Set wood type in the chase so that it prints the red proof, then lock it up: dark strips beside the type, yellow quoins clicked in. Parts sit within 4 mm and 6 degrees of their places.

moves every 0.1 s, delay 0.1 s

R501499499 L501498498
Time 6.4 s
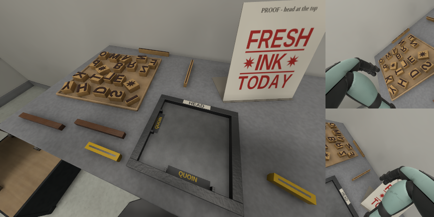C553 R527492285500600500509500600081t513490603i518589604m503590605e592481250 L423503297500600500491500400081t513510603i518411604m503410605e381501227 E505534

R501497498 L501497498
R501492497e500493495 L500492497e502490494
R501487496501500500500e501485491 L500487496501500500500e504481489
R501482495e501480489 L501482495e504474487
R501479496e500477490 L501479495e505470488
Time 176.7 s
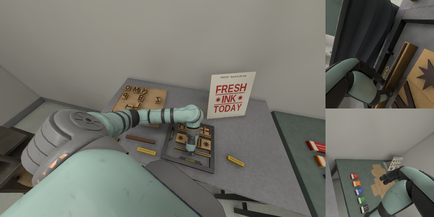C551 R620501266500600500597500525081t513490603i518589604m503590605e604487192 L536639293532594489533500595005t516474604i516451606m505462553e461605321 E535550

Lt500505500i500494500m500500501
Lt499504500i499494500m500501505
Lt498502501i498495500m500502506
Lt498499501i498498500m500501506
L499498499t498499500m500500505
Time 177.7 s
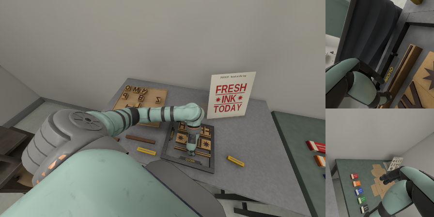C551 R620501266500600500597500525081t513490603i518589604m503590605e604487192 L536636293532594489533500595011t513478604i513444606m505464562e461603323 E535550

hold
hold
hold
L499499501502500502500t499505500i499494499
L500499502505499504500t499511500i499489499
L500498502509499505500t500516500i500484500e510494504
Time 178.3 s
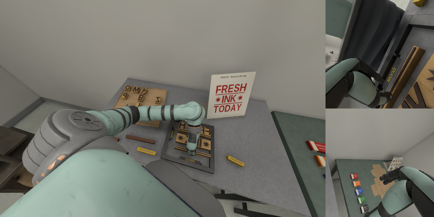C551 R620501266500600500597500525081t513490603i518589604m503590605e604487192 L536634293531595490533499595013t513479604i513443605m505464562e462602324 E535550

L501497502511498507500t500512500
L501498502512497508500
L500498503512497508500i500498500
L500498503512497508500
L501498503512496507500
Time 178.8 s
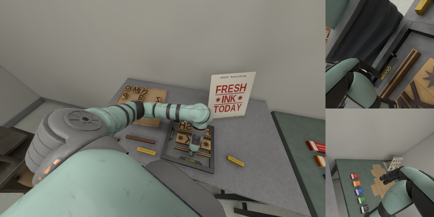C551 R620501266500600500597500525081t513490603i518589604m503590605e604487192 L536634295520598509530486594035t513493604i513428605m505464562e469596328 E535550

L500498502509496506500
L500499501506497504500
L499504500503499502500
L499509499
L499510500
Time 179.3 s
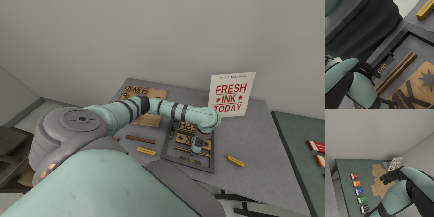C551 R620501266500600500597500525081t513490603i518589604m503590605e604487192 L536635297508596526527473592036t512494604i513427605m505464562e474592330 E535550

L499509501
L500505505
L502500511e500501499
L503498514
L503499514
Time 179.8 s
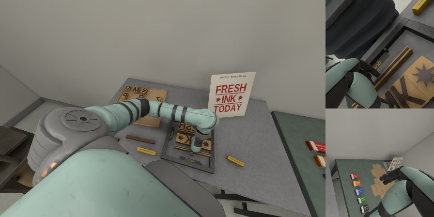C551 R620501266500600500597500525081t513490603i518589604m503590605e604487192 L537639299508596526527473592036t512494604i513427605m505464562e474594329 E535550

L503499514
L503499513
L502498511
L502498509i500501500
L501499506
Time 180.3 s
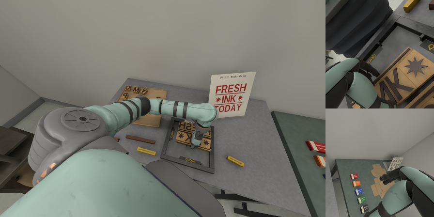C551 R620501266500600500597500525081t513490603i518589604m503590605e604487192 L539639306508596526527473592036t512494604i513427605m505464562e474592330 E535550

hold
L498497498
L498494496
L498489496
L498485498
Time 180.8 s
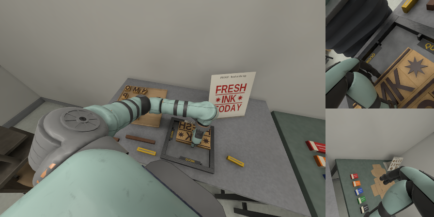C551 R620501266500600500597500525081t513490603i518589604m503590605e604487192 L540638308508596526527473592036t513494604i513427605m505464562e475592330 E535550

L499489499
hold
hold
hold
L497496500t500501500i500499500
L494492502500498500500
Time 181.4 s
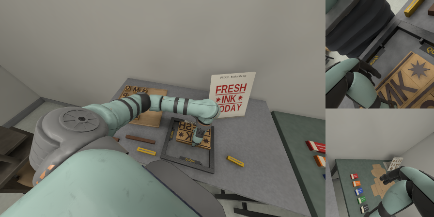C551 R620501266500600500597500525081t513490603i518589604m503590605e604487192 L540634307508596526527473592036t513494604i513427605m505464562e475589332 E535550

L486490508499494500500
L477490514498490501500e474497508
L467492519498485501500
L461494522497483500500
L459494524496482500500
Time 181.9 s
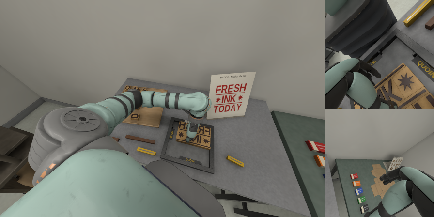C551 R620501266500600500597500525081t513490603i518589604m503590605e604487192 L530630313503597525513475596037t512495604i513427605m505464562e463587336 E535550

L458495524496481501500
L459495524497482501500e451493496
L459495524497482500500
L459495524497481500500
L459495524497481500500
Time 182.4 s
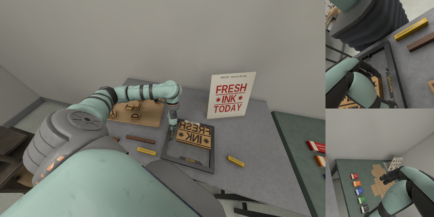C552 R620501266500600500597500525081t513490603i518589604m503590605e604487192 L510628325497598519482481596037t512495604i513427605m505464562e435583335 E535550

L459496524497482499500
L459498524498482499500
L459500524498482499500e465487482
L459502524497482499500e468489480
L460503523497482498500
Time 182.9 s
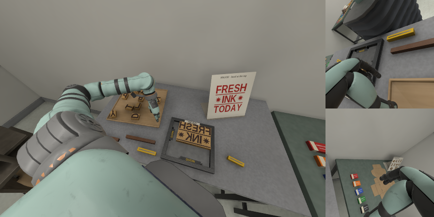C552 R620501266500600500597500525081t513490603i518589604m503590605e604487192 L485627340493599510445488583037t512495604i513427605m505464562e412574327 E535550

L459503523498482498500
L459504524499481498500
L459504524499481498500
L459504523498482498500
L459503522498482498500
